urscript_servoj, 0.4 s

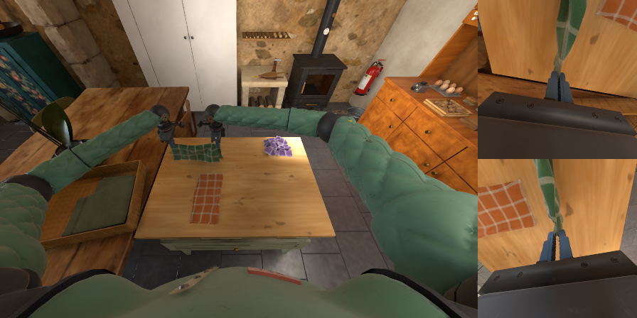R joints 73 14 -92 83 73 -81 -19, 791 119 945, 1 0 -100, 100 -1 1, 9. L joints 48 50 -57 94 64 -90 -54, 792 374 942, 0 1 -100, -100 1 0, 2. Torso joints 854. Base. Head 0 50. Camera 144 5 1608, 64 0 -77, 0 -100 0
servoj([1.2687, 0.2446, -1.6094, 1.4465, 1.2778, -1.4156, -0.3335]) # right
rq_move(235) # right
servoj([0.8396, 0.8765, -0.9951, 1.6456, 1.1170, -1.5774, -0.9449]) # left
rq_move(250) # left
set_torso([0.854])
set_base([0.000, 0.000, 0.0000])
set_head([-0.0015, 0.8716])

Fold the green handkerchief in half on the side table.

servoj([1.2372, 0.3441, -1.6027, 1.6479, 1.2357, -1.4483, -0.0237]) # right
rq_move(238) # right
servoj([0.8514, 0.8449, -1.0277, 1.6930, 1.1116, -1.5848, -1.0735]) # left
rq_move(255) # left
set_base([0.000, 0.000, -0.0001])
